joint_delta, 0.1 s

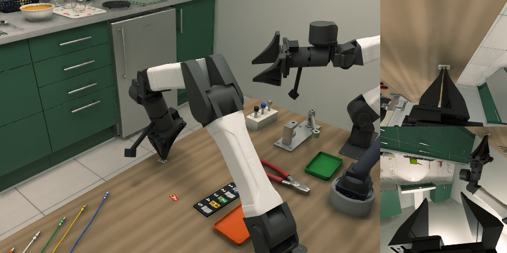R joints 28 -41 151 -14 87 -19, 359 -146 217, 85 51 -8, -51 80 -33, 75. L joints 18 43 68 65 69 -81, 488 138 14, -6 -35 -93, 99 -16 -1, 5. Camera -110 805 630, 52 -69 -50, -80 -60 0

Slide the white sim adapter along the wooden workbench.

L491532444522496491501
